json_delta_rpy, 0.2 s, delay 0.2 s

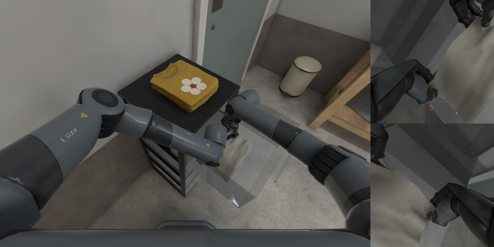R 570 -234 695, -30 -35 -89, 58 67 -46, 8, tips 16 35 123, 25 59 125, 6 61 125, -14 63 122. L 414 -102 700, -42 -21 -88, -73 -50 47, 8, tips 16 -35 122, 25 -60 125, 6 -60 124, -14 -62 121. Base. Head 0 55. Camera 122 0 1405, 57 0 -82, 0 -100 0

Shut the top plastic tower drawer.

{"right": {"grip": 0.25, "thumb": {"thumb_x": -0.2, "thumb_y": 1.2, "thumb_z": 0.4}, "index": {"index_x": 0.0, "index_y": -2.2, "index_z": -0.4}}, "left": {"grip": 0.25, "thumb": {"thumb_x": -0.1, "thumb_y": -2.0, "thumb_z": -0.1}, "index": {"index_x": -0.6, "index_y": 1.5, "index_z": -0.1}, "middle": {"middle_x": 0.0, "middle_y": 1.9, "middle_z": 1.0}}}
